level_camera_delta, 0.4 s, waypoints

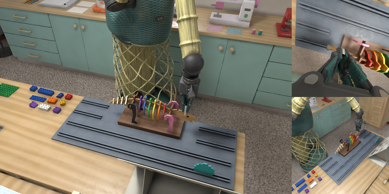R 180 757 805, 0 100 0, -95 0 32, 5. Base. Camera 935, 0 66 75, 100 1 0

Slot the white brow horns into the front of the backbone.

R500509500500500499495 B500500501
